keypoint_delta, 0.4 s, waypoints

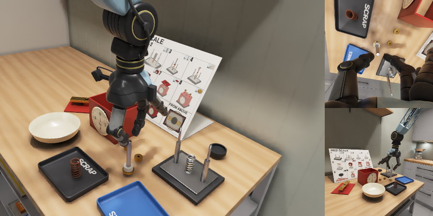R -45 381 540, 3 100 5, 49 -6 87, 24, tips 0 -25 176, 30 125 157, 0 23 178, -30 122 159. Camera 514, 5 49 87, 100 -9 0

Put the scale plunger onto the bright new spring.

R499548499501500505497501497t500502500i500500500m500499500r500502497
